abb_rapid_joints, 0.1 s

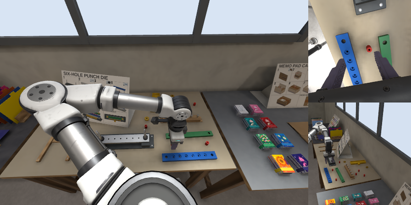R joints -54 106 88 145 80 78 -1, 509 -95 107, 0 0 -100, 100 1 0, 60. Torso joints 619. Base. Camera 252 -2 613, 71 -2 -71, -3 -100 0
MoveAbsJ [-53.6,106.0,88.5,144.6,79.6,78.1,-0.9], vmax, fine, tool0;
g_MoveTo 59.7;
Set_torso [618.9];
Set_base [0.0,0.0,0.0];

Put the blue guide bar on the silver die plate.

MoveAbsJ [-43.1,105.4,93.1,144.8,83.8,75.6,-11.2], vmax, fine, tool0;
Set_base [0.0,-0.1,0.0];
